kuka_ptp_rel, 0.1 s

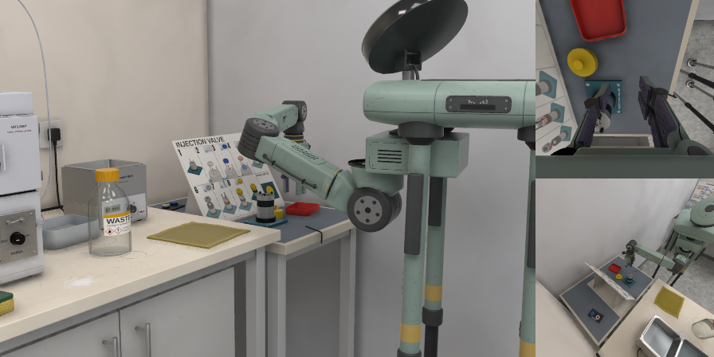R joints 2 113 85 84 68 96 13, 595 -403 113, 0 0 -100, -98 21 0, 46. Torso joints 594. Base. Camera -141 1464 477, 40 -90 -16, -91 -40 0

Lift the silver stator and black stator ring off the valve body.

; hold
